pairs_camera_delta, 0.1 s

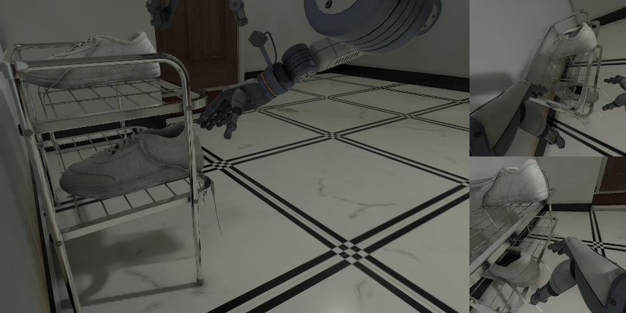R -44 -65 704, -56 82 -6, -54 -31 78, 96, tips 15 -12 123, 21 105 125, 4 106 126, -13 107 121, -28 104 102. L -48 -202 470, 2 92 38, 98 7 -20, 96, tips 15 12 123, 21 -106 124, 4 -106 125, -13 -107 122, -28 -104 102. Camera 494, -2 -92 -38

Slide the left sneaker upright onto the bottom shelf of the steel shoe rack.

R: position x=+27 y=-21 z=+10 thumb thumb_x=+0 thumb_y=+0 thumb_z=+0 index index_x=+0 index_y=+2 index_z=+0 middle middle_x=+0 middle_y=+0 middle_z=+0 ring ring_x=+0 ring_y=+0 ring_z=+0 little little_x=+0 little_y=+1 little_z=-1 | L: position x=+0 y=+0 z=+0
